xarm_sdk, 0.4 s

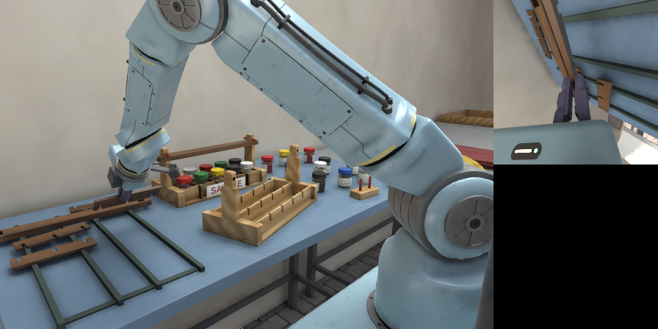R 653 188 109, 64 -2 -77, -77 3 -64, 5. Base. Camera -94 486 383, 72 -64 -26, -67 -75 0
arm.set_servo_cartesian([652.6, 188.4, 109.3, -140.0, 0.2, -92.0])
arm.set_gripper_position(58)
base.move(0.0, 0.0, 0.0)

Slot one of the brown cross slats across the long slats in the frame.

arm.set_servo_cartesian([650.4, 183.1, 169.8, -140.7, 1.6, -92.9])
arm.set_gripper_position(0)
